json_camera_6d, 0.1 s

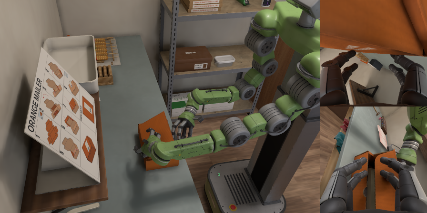R 91 161 1345, -39 83 -41, -51 -56 -65, 30, tips 19 -23 147, 18 23 147, -18 23 147, -18 -23 147. L -72 167 1331, -32 -7 94, -58 80 -14, 80, tips 18 47 147, 18 -50 147, -18 -48 147, -18 48 147. Base. Camera 1889, 3 -75 -66
{"right": {"position": [0.091, 0.161, 1.345], "rotation": [0.766, 0.040, -0.642, -0.515, -0.561, -0.649], "gripper": 0.030, "thumb": [0.019, -0.023, 0.147], "index": [0.018, 0.023, 0.147], "middle": [-0.018, 0.023, 0.147], "ring": [-0.018, -0.023, 0.147]}, "left": {"position": [-0.072, 0.167, 1.331], "rotation": [0.747, 0.593, 0.301, -0.581, 0.802, -0.137], "gripper": 0.080, "thumb": [0.018, 0.047, 0.147], "index": [0.018, -0.050, 0.147], "middle": [-0.018, -0.048, 0.147], "ring": [-0.018, 0.048, 0.147]}, "base": [0.000, 0.000, 0.000]}

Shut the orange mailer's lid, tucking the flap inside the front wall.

{"right": {"position": [0.097, 0.169, 1.353], "rotation": [0.737, 0.016, -0.676, -0.570, -0.522, -0.635], "gripper": 0.030, "thumb": [0.019, -0.023, 0.146], "index": [0.018, 0.022, 0.147], "middle": [-0.018, 0.030, 0.148], "ring": [-0.018, -0.023, 0.146]}, "left": {"position": [-0.067, 0.171, 1.338], "rotation": [0.704, 0.666, 0.245, -0.630, 0.746, -0.218], "gripper": 0.078, "thumb": [0.018, 0.049, 0.147], "index": [0.018, -0.046, 0.147], "middle": [-0.018, -0.048, 0.147], "ring": [-0.018, 0.048, 0.147]}, "base": [0.000, 0.000, 0.000]}
